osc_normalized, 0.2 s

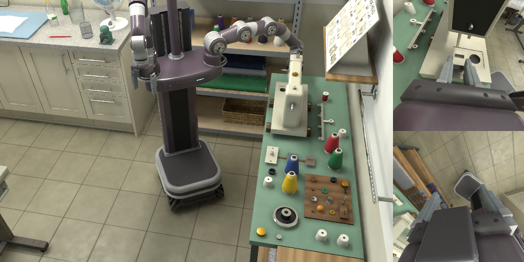R 297 -247 332, 13 -3 -99, -70 -71 -7, 94. L 194 617 94, 76 -45 -47, -50 -86 0, 27. Base. Camera 1824 -434 1418, -71 20 -67, 31 95 -4

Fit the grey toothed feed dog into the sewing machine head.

[0.000, 0.000, 0.000, 0.000, 0.000, 0.000, -1.00, 0.099, -0.068, -0.012, 0.011, 0.005, 0.000, 1.00, 0.000, 0.000, 0.000]
